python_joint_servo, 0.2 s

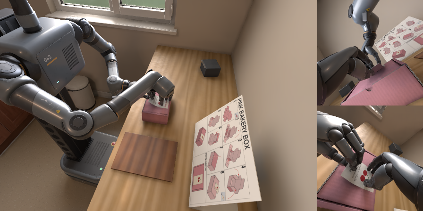R joints 63 22 -56 80 83 -65 -26, 566 118 944, -6 1 -100, 6 100 1, 29, tips 17 24 124, 26 70 125, 6 70 124, -15 70 121. L joints 3 44 -55 120 -64 -63 97, 498 111 957, 77 4 -63, -63 -4 -77, 0, tips 16 -39 123, 24 -55 124, 6 -56 123, -13 -54 120. Torso joints 685. Base. Camera 686 -508 1605, -15 65 -74, 96 26 3
right.servo_j([1.099, 0.379, -0.981, 1.396, 1.446, -1.127, -0.461])
right.gripper.move(0.029)
right.move_thumb(0.017, 0.024, 0.124)
right.move_index(0.026, 0.070, 0.125)
right.move_middle(0.006, 0.070, 0.124)
right.move_ring(-0.015, 0.070, 0.121)
left.servo_j([0.049, 0.771, -0.957, 2.088, -1.124, -1.106, 1.687])
left.gripper.move(0.000)
left.move_thumb(0.016, -0.039, 0.123)
left.move_index(0.024, -0.055, 0.124)
left.move_middle(0.006, -0.056, 0.123)
left.move_ring(-0.013, -0.054, 0.120)
torso.move(0.685)
base.move(0.000, 0.000, 0.000)

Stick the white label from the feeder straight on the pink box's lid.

right.servo_j([1.096, 0.377, -0.983, 1.389, 1.448, -1.127, -0.465])
right.gripper.move(0.030)
right.move_thumb(0.017, 0.023, 0.123)
right.move_index(0.026, 0.071, 0.125)
right.move_ring(-0.015, 0.071, 0.121)
left.servo_j([0.051, 0.770, -0.956, 2.087, -1.122, -1.105, 1.685])
left.gripper.move(0.014)
left.move_thumb(0.016, -0.030, 0.123)
left.move_index(0.025, -0.062, 0.124)
left.move_middle(0.006, -0.062, 0.124)
left.move_ring(-0.014, -0.062, 0.120)
